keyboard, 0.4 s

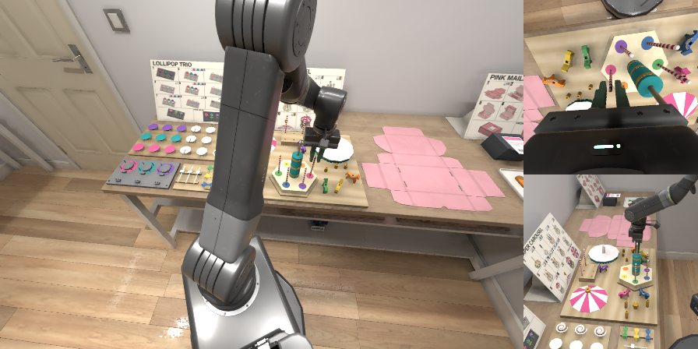R 195 534 521, 0 100 0, -99 0 13, 15. Camera 685, 0 77 64, 100 0 0

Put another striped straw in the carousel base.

> r11
